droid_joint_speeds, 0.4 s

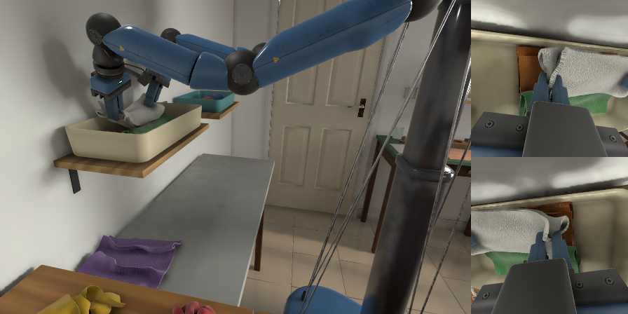R joints -16 63 42 15 -85 15, 768 42 419, 26 34 -90, 9 -94 -33, 12. L joints 8 57 53 22 -97 -5, 768 230 419, 26 -34 -90, -9 -94 33, 9. Torso joints 842. Base. Camera 280 887 577, 20 -92 -35, -97 -22 2

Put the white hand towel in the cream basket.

[0.00, -0.01, -0.07, 0.00, 0.08, -0.02, 0.93, 0.00, -0.02, -0.06, 0.00, 0.07, -0.03, 0.94, 0.000, 0.000, 0.000, 0.000]
